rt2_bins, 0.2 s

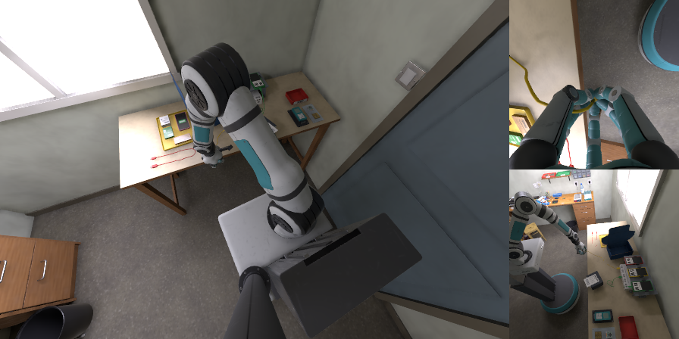R 524 138 884, 23 -10 -97, -45 87 -20, 4, tips 0 -10 146, 11 -3 146, 6 8 145, -5 8 145, -11 -4 146. Base. Camera 0 160 1692, 42 -21 -89, -44 -90 0

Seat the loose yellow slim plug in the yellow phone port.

0 137 124 138 137 135 115 215 128 128 128 128 128 128 128 128 128 128 128 128 128 128 128 128 128 128
